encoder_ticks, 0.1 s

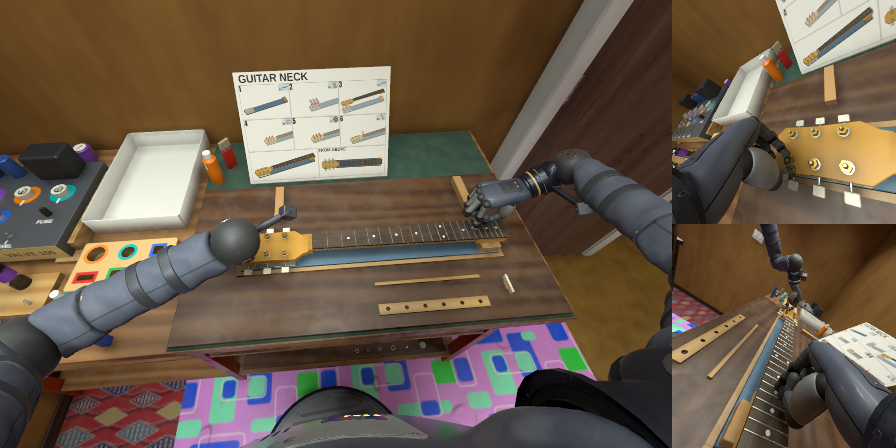R joints 42 61 -52 59 130 -87 -101, 468 -397 931, -7 34 -94, 9 94 33, 0, tips 21 43 81, 18 43 123, 6 43 75, -10 40 66, -22 39 60. L joints 43 33 -69 115 15 -102 93, 481 137 924, 0 -1 -100, -88 -47 0, 3, tips 15 -33 124, 16 -59 126, 6 -43 74, -10 -40 66, -21 -39 60. Torso joints 789. Base. Head -9 54. Camera 121 -12 1492, 58 -9 -81, -16 -99 0
2522,2739,1459,2719,3528,1057,901,0,21,43,81,18,43,123,6,43,75,-10,40,66,-22,39,60,2537,2428,1264,3359,2216,887,3104,3,15,-33,124,16,-59,126,6,-43,74,-10,-40,66,-21,-39,60,789,0,0,2048,1946,2663

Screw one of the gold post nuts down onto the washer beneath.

2522,2734,1458,2714,3526,1058,898,0,21,44,80,15,47,123,6,43,75,-10,40,66,-23,38,61,2553,2447,1243,3364,2231,928,3069,0,16,-41,122,17,-50,123,6,-43,72,-10,-40,64,-21,-39,58,789,0,0,2048,1946,2663
